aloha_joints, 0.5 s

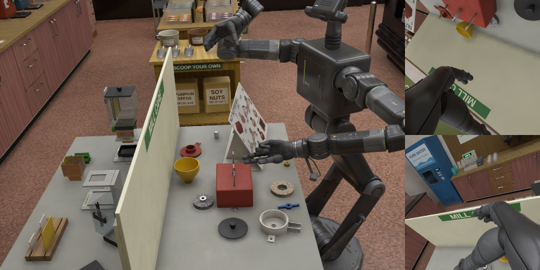R joints 92 25 -39 115 54 -102 117, 452 -36 625, 39 76 -51, 88 -47 -2, 96, tips 15 -12 123, 21 106 124, 4 106 125, -13 107 122, -28 104 102. L joints 5 88 -23 124 -15 -5 -19, 482 320 323, 100 5 5, -7 89 45, 96, tips 15 12 123, 24 -105 124, 6 -106 125, -10 -40 66, -21 -39 59. Torso joints 385. Base. Camera 971 1421 1133, -24 -83 -50, -95 31 -7
[0.083, 1.540, -0.394, 2.163, -0.265, -0.090, -0.336, 1.00, 0.015, 0.012, 0.123, 0.024, -0.105, 0.124, 0.006, -0.106, 0.125, -0.010, -0.040, 0.066, -0.021, -0.039, 0.059, 1.614, 0.437, -0.676, 2.004, 0.940, -1.784, 2.047, 1.00, 0.015, -0.012, 0.123, 0.021, 0.106, 0.124, 0.004, 0.106, 0.125, -0.013, 0.107, 0.122, -0.028, 0.104, 0.102, 0.385, 0.000, 0.000, 0.000]

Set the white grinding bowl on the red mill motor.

[0.230, 1.264, -0.597, 2.036, 0.462, -0.660, -0.401, 1.00, 0.015, 0.012, 0.123, 0.024, -0.105, 0.124, 0.005, -0.106, 0.125, -0.010, -0.041, 0.066, -0.021, -0.039, 0.059, 1.615, 0.437, -0.675, 2.003, 0.941, -1.784, 2.046, 1.00, 0.015, -0.012, 0.123, 0.021, 0.106, 0.124, 0.004, 0.106, 0.125, -0.013, 0.107, 0.122, -0.028, 0.104, 0.102, 0.385, 0.000, 0.000, 0.000]
